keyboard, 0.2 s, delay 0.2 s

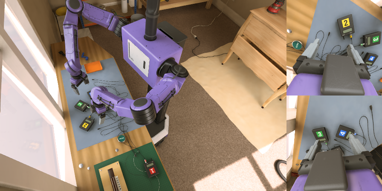R -378 954 706, 0 100 0, 45 0 89, 94. L -244 963 493, -20 97 -16, -61 0 79, 94. Base. Camera 1860, 4 82 56, 100 -5 0

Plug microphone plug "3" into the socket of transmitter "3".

esc
